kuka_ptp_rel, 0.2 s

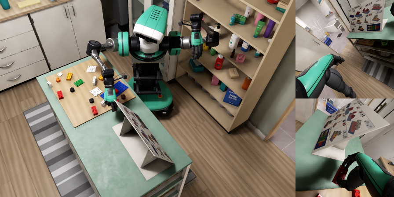R joints -33 135 66 74 100 -63 22, 707 -251 92, 0 -1 -100, 99 10 0, 44, tips 16 16 125, 24 76 125, 6 75 125, -10 43 56, -22 42 51. L joints 156 61 -71 103 99 -115 44, 428 281 280, 1 0 -100, -100 0 -1, 96, tips 15 12 123, 21 -106 124, 4 -106 125, -13 -107 122, -28 -104 102. Torso joints 73. Base. Camera 1725 -119 1412, -63 5 -78, 7 100 1

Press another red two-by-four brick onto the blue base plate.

R: PTP_REL {A1 1.33, A2 -0.92, A3 -1.06, A4 2.50, A5 -1.48, A6 -0.36, A7 3.54}
R: GRIP(29.6)
L: PTP_REL {A1 -0.16, A2 0.18, A3 -0.04, A4 0.11, A5 -0.04, A6 0.14, A7 -0.07}
